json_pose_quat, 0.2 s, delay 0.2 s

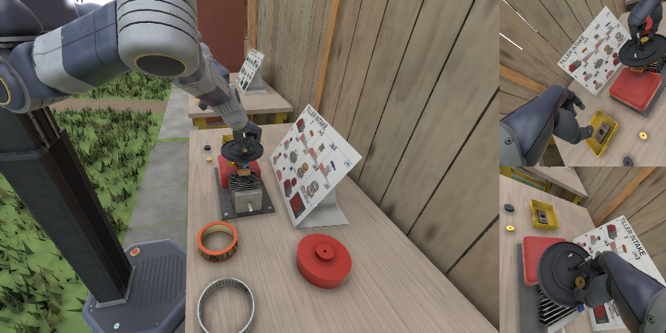R 502 -26 219, 0 0 -100, 68 73 0, 9, tips 15 30 124, 15 65 125, 6 43 72, -10 40 64, -21 39 58. L 459 311 322, 0 0 -100, -91 41 0, 22, tips 15 -21 124, 16 -72 125, 6 -43 74, -10 -40 66, -21 -40 59. Base. Camera 380 -688 606, 18 81 -56, 98 -20 1
{"right": {"position": [0.502, -0.026, 0.219], "rotation": [0.001, -0.367, -0.930, 0.002], "gripper": 0.009, "thumb": [0.015, 0.030, 0.124], "index": [0.015, 0.065, 0.125], "middle": [0.006, 0.043, 0.072], "ring": [-0.010, 0.040, 0.064], "little": [-0.021, 0.039, 0.058]}, "left": {"position": [0.459, 0.311, 0.322], "rotation": [0.001, 0.541, -0.841, -0.001], "gripper": 0.022, "thumb": [0.015, -0.021, 0.124], "index": [0.016, -0.072, 0.125], "middle": [0.006, -0.043, 0.074], "ring": [-0.010, -0.040, 0.066], "little": [-0.021, -0.040, 0.059]}, "base": [0.000, 0.000, 0.000]}

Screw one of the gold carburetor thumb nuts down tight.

{"right": {"position": [0.502, -0.026, 0.220], "rotation": [0.003, -0.606, -0.795, 0.003], "gripper": 0.000, "thumb": [0.016, 0.042, 0.120], "index": [0.016, 0.053, 0.122], "middle": [0.006, 0.043, 0.067], "ring": [-0.010, 0.040, 0.060], "little": [-0.020, 0.040, 0.055]}, "left": {"index": [0.016, -0.073, 0.125]}}
